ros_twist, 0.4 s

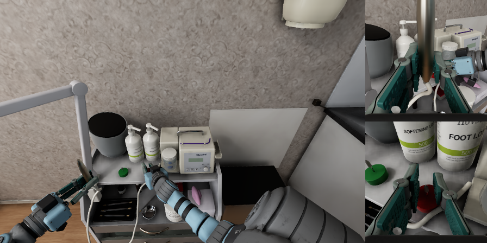R 553 -340 797, 88 -26 -41, -32 -94 -9, 20. L 537 -116 950, 22 -98 -2, -98 -22 1, 17. Camera 80 -64 1443, 55 -59 -59, -73 -68 0

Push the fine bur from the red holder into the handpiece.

right_twist: {linear: {x: -0.001, y: 0.001, z: -0.008}, angular: {x: 0.00, y: 0.00, z: 0.00}}
right_gripper: {position: 0.012}
left_twist: {linear: {x: 0.000, y: 0.000, z: 0.000}, angular: {x: 0.00, y: 0.00, z: 0.00}}
left_gripper: {position: 0.000}
